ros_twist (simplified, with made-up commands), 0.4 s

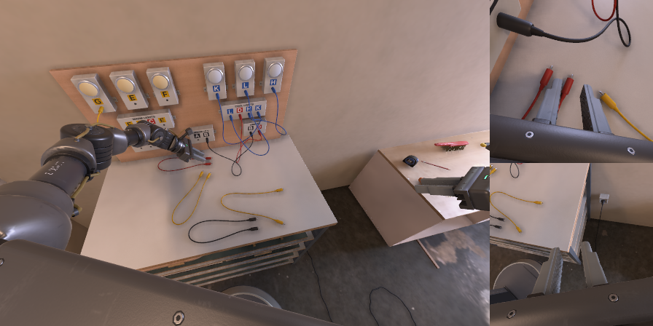R 486 -389 333, 44 48 -76, 74 -67 1, 25. L 670 351 69, 32 -57 -76, -87 -49 0, 25. Base. Head 12 50. Camera 125 17 744, 63 14 -77, 21 -98 0

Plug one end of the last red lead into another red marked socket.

right_twist: {linear: {x: 0.000, y: 0.000, z: 0.000}, angular: {x: 0.00, y: 0.00, z: 0.00}}
right_gripper: {position: 0.025}
left_twist: {linear: {x: 0.018, y: -0.022, z: -0.073}, angular: {x: 0.00, y: -0.02, z: 0.00}}
left_gripper: {position: 0.031}
cmd_vel: {linear: {x: 0.000, y: 0.000}, angular: {z: 0.000}}
head: {pan: 0.00, tilt: 0.00}
